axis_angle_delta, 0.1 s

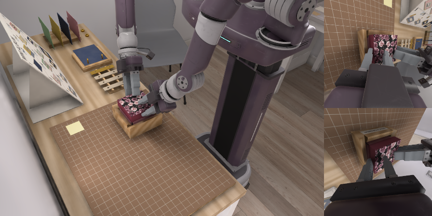R 422 -63 107, 27 62 -74, -23 79 57, 32. L 425 26 108, 32 -55 -77, -20 -83 52, 32. Base. Camera 763 594 743, -42 -59 -69, -83 56 3

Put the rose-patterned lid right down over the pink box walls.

right position: -0.2 -1.3 1.7; rotation: 0.91 0.19 0.36 0.5
left position: -0.2 1.4 1.7; rotation: -0.97 0.17 -0.14 0.3
base: 0.0 0.0 0.0
